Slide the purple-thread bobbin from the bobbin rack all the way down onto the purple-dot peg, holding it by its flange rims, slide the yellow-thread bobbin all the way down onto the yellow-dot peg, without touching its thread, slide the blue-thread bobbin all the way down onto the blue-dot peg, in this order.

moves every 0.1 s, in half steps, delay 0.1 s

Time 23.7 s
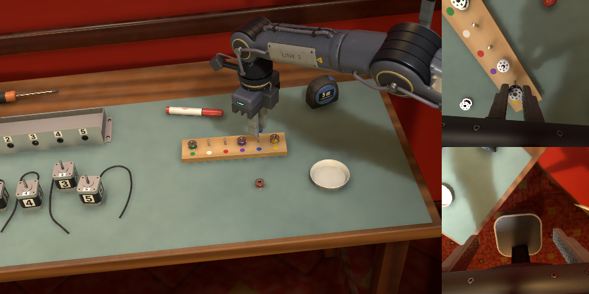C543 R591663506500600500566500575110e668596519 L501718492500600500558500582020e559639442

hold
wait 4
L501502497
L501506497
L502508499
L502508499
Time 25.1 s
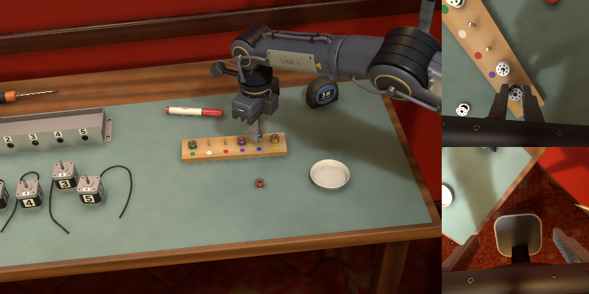C543 R591663506500600500566500575110e668596519 L501722491500600500558500582020e559641442

L502508499
L503510498
L502510499
L502510499
L502508499
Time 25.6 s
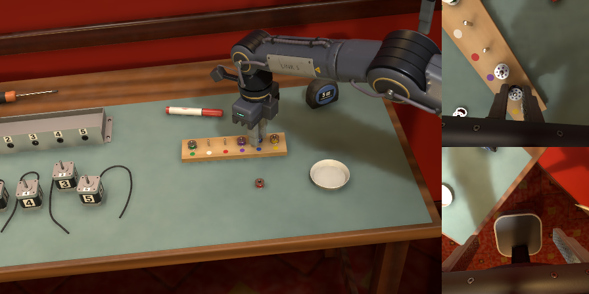C543 R591663506500600500566500575110e668596519 L501725491500600500558500582020e558642443

L503506498
hold
hold
L502500499500500500512
hold
hold
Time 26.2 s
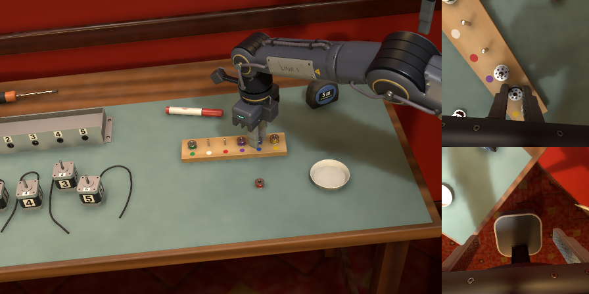C543 R591663506500600500566500575110e668596519 L501726491500600500558500582020e558643443

hold
hold
L503500498
L503498498
L503486498
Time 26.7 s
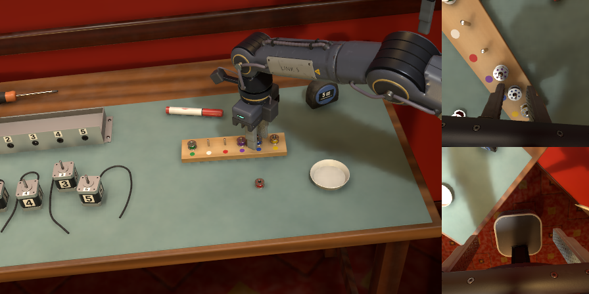C543 R591663506500600500566500575110e668596519 L501726491500600500558500582032e558643443

L502472499
L503460501
L504452500
L514438492
L525428483
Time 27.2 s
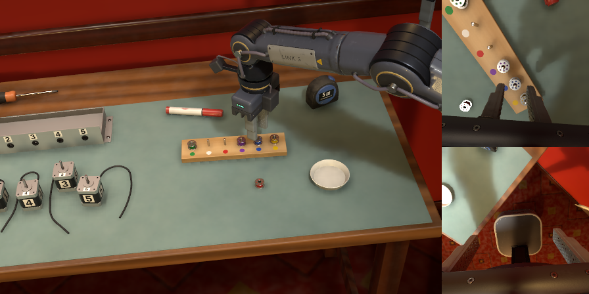C543 R591663506500600500566500575110e668596519 L502717491500600500558500582032e559639442

L538430474
L543442471
L536458475
L527474482
L516488491
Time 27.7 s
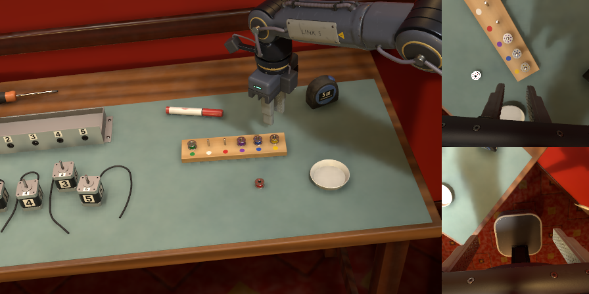C543 R591663506500600500566500575110e668596519 L510702485500600500558500582032e565620434

hold
hold
hold
hold
hold
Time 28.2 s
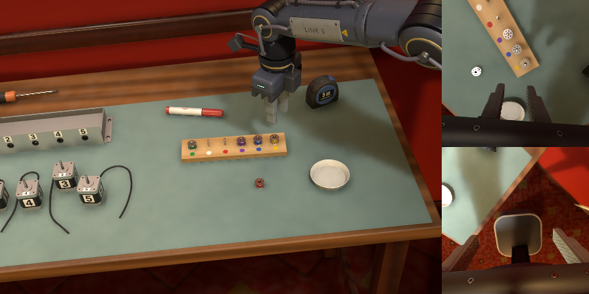C543 R591663506500600500566500575110e668596519 L511702484500600500558500582032e566618433

L502498499
hold
hold
hold
hold
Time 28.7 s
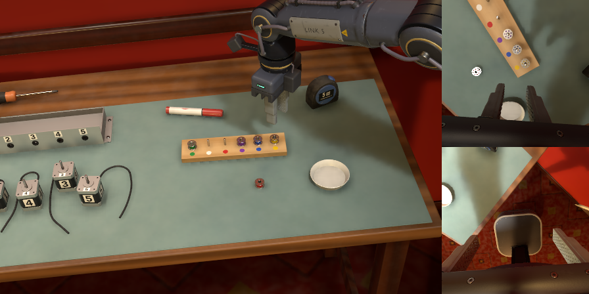C543 R591663506500600500566500575110e668596519 L511702484500600500558500582032e566618433

done
